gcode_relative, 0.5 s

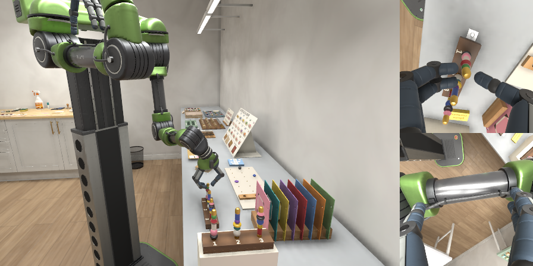R 267 -212 1560, 0 0 -100, 100 0 0, 126, tips 0 -75 146, 12 74 147, -12 74 147. L 482 113 955, 0 0 -100, 55 84 0, 22, tips 0 20 129, 12 -19 130, -12 -19 130. Base. Camera 983 -590 1437, -59 76 -27, 79 61 -1

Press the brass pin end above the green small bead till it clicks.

T2 G91 G1 X0.5 Y0.0 Z2.3 A0.0 B0.1 C3.9 S21.6
